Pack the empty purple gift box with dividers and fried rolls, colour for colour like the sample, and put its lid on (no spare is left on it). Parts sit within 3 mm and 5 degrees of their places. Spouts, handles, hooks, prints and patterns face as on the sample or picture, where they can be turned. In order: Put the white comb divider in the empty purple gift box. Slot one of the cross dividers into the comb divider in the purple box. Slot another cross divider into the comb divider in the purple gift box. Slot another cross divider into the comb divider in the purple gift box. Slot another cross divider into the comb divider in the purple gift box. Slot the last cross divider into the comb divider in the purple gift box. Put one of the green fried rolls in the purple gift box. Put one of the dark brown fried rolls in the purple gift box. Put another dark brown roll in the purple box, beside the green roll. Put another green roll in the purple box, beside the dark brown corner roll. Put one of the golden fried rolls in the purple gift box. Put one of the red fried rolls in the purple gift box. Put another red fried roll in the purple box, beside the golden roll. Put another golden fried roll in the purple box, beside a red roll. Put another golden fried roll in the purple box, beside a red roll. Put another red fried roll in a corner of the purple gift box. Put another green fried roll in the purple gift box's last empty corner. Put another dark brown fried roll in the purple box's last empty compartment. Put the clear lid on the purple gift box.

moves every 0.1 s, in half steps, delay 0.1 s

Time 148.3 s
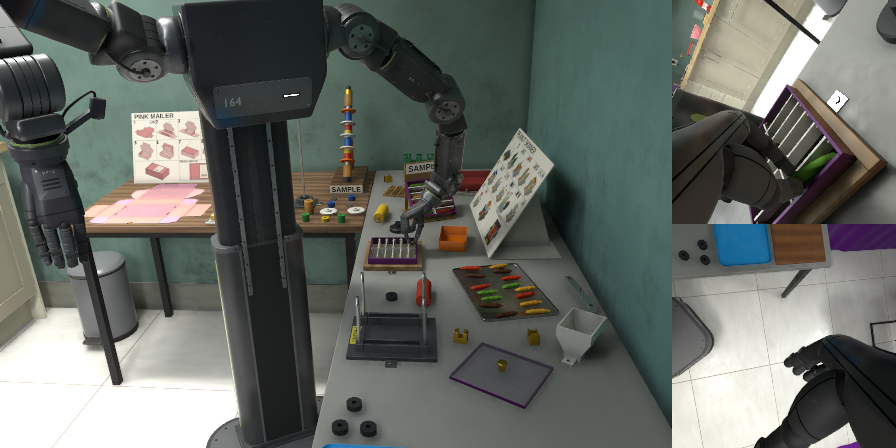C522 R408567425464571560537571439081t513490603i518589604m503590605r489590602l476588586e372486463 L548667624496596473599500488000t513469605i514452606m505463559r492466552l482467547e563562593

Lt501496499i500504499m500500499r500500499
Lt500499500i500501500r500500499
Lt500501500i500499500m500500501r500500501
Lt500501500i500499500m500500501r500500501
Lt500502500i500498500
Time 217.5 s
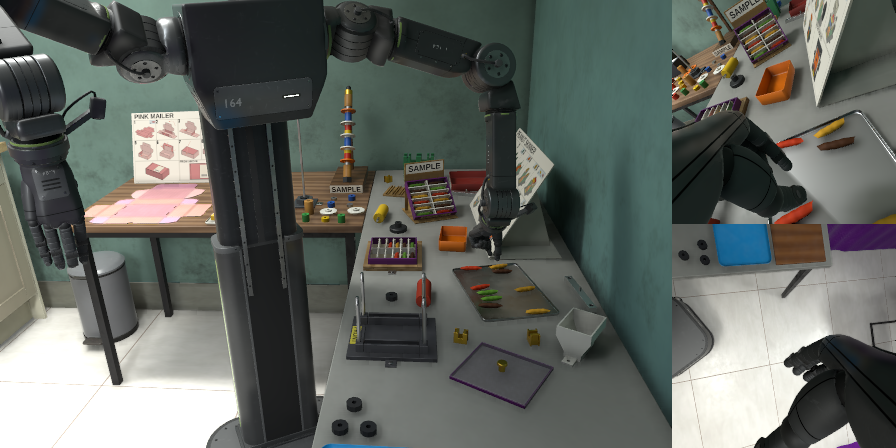C522 R408567425464571560537571439081t513490603i518589604m503590605r489590602l476588586e372486463 L593655566521598503529497404009t513476605i513445606m505463562r492466555l482467550e582542565

L540570458508524493500
L519564479
L503542495
L497520501
hold
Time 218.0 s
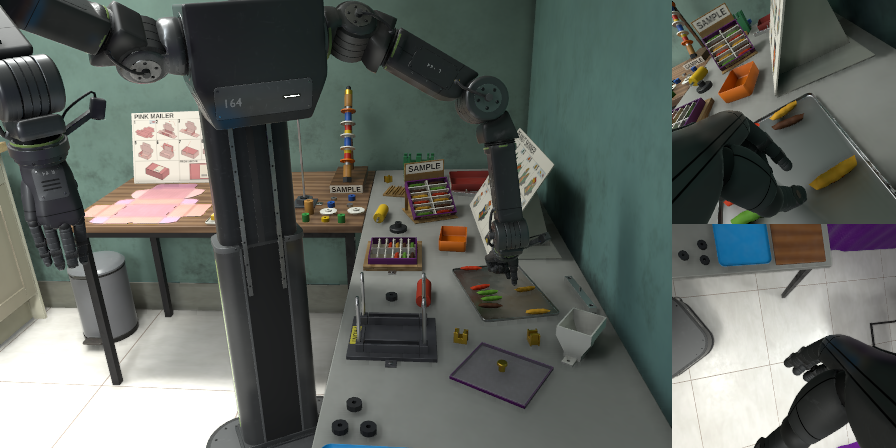C522 R408568425464571560537571439081t513490603i518589604m503590605r489590602l476588586e371486463 L600668558525597505516501401009t513476605i513445606m505463562r492466555l482467550e576556553

hold
hold
L509504500
L521510500498498499500
L527516501498496499500
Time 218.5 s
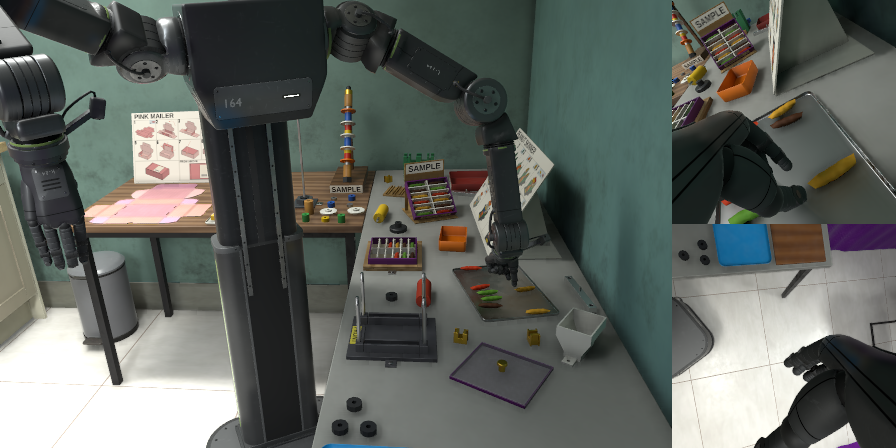C522 R408567425464571561537571440081t513490603i518589604m503590605r489590602l476588586e371486463 L601668558525597505516501401009t513476605i513445606m505463562r492466555l482467550e575557552

L525522500498494499500
L518524501
L509524500
L502516501
L499508502
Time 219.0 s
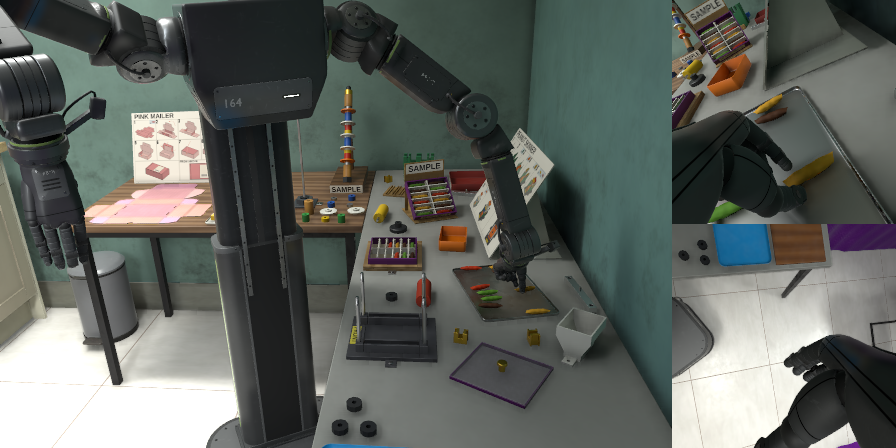C522 R408567425464571560537571439081t513490603i518589604m503590605r489590602l476588586e371486463 L605674558526597505519500402009t513476605i513445606m505463562r492466555l482467550e569566549

hold
Lt499496500i500504500
Lt500494500i501506500
Lt500494500i501506500
Lt500494500i501506500
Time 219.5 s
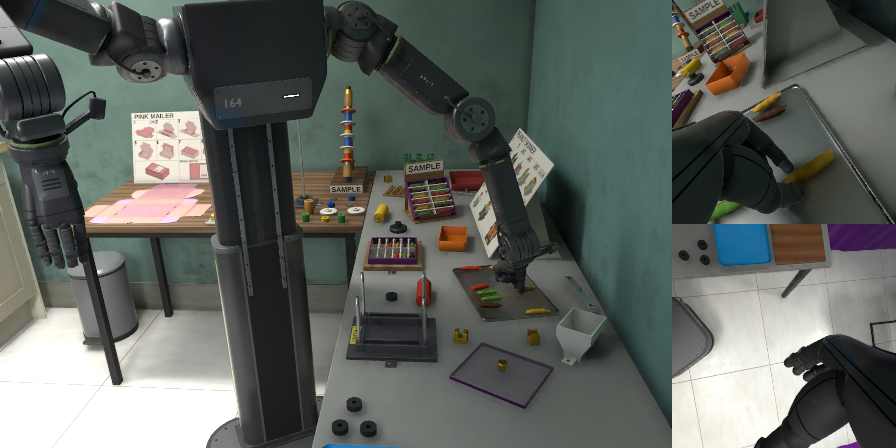C522 R408567425464571560537571439081t513490603i518589604m503590605r489590602l476588586e371486463 L605674558526597505519500402003t513472605i513449606m505463562r492466555l482467550e569566549

Lt500496499i500504499
Lt500495498i500505498m500500499r500500499l500500498
Lm500500498r500500498
Lm500500497l500500498
Lr500500498l500500498
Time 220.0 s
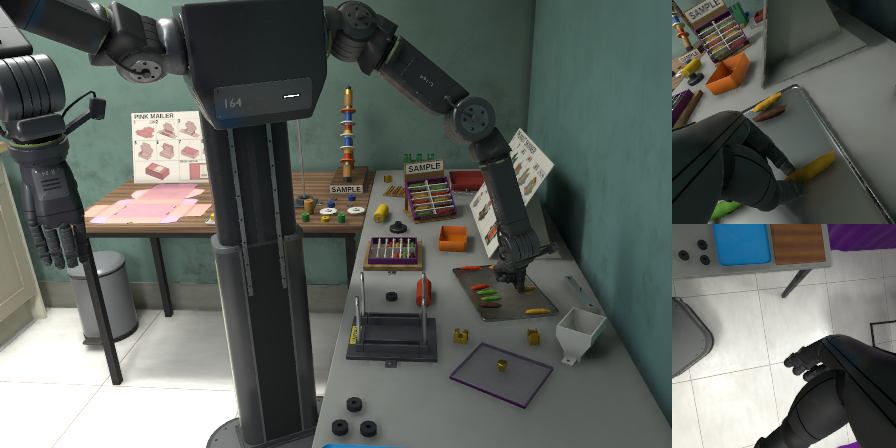C522 R408567425464571560537571440081t513490603i518589604m503590605r489590602l476588586e371486463 L605674558526597505519500402001t512470605i513451606m505463561r492466554l482467549e569566549

hold
hold
L499478502
L498452503e542444512
L487420511498494503500e563406531
L469402522494486506500
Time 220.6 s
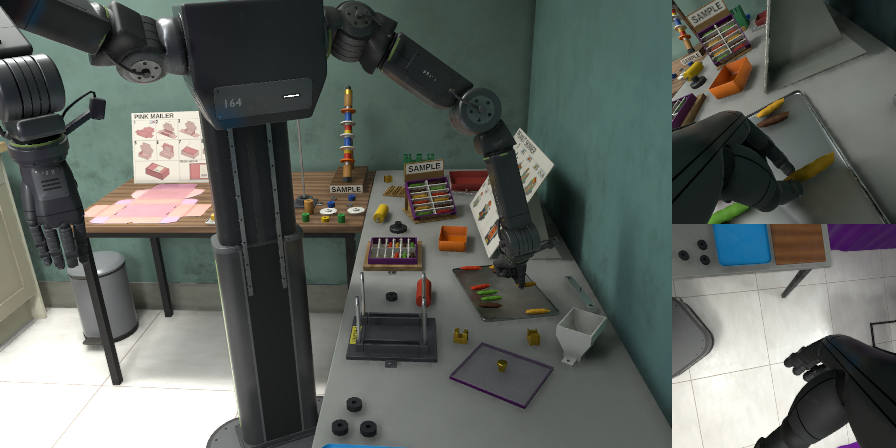C522 R408567425464571561537571440081t513490603i518589604m503590605r489590602l476588586e371486463 L605667558526597505519500402001t512470605i513451605m505463559r492466552l482467547e575558552

L444410538491474509500
L425434552489466512500
L411462560488460514500
L408482561487458515500
L408494561485456515500
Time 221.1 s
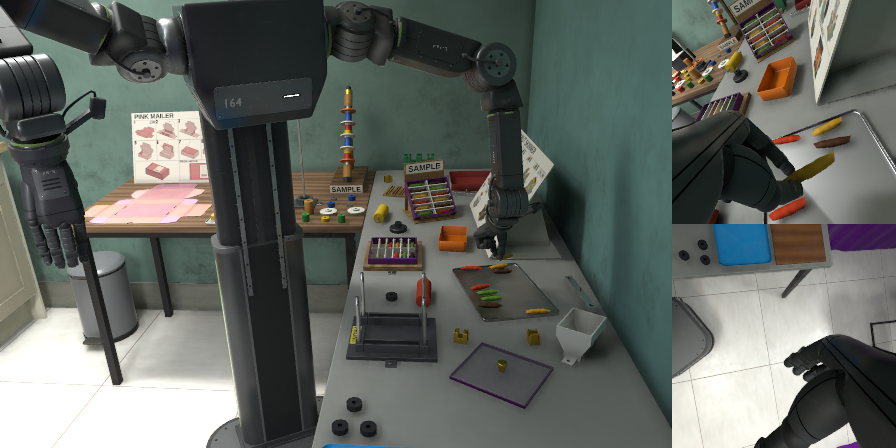C522 R408567426464571561537571439081t513490603i518589604m503590605r489590602l476588586e371486463 L591654568518598502539494408001t512470605i513451605m505463559r492466552l482467547e582542565

L410498562485456515500
L409498564485456515500
L409498564485458515500
L407500563485458515500
L406500565485458515500
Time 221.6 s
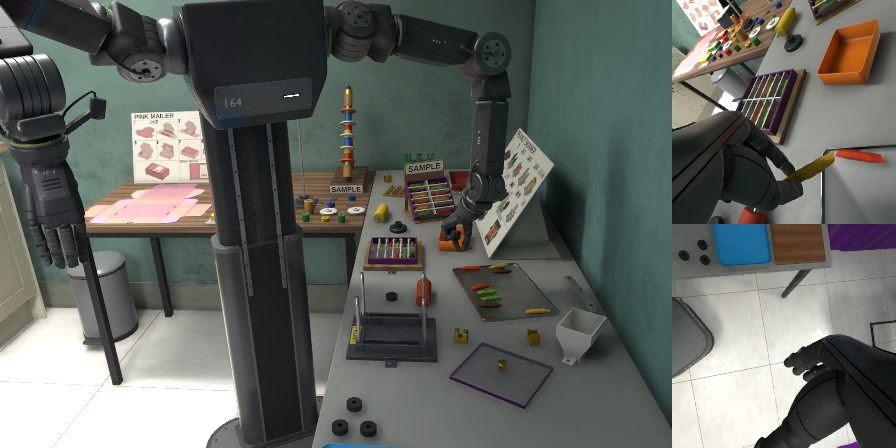C522 R408567425464571561537571440081t513490603i518589604m503590605r489590602l476588586e372486463 L572654581508600495567491427001t512470605i513451605m505463559r492466552l482467547e582536576

L406500565485456515500
L407498563485456515500
L409498564485456515500
L410500566485458515500
L410502566486458513500
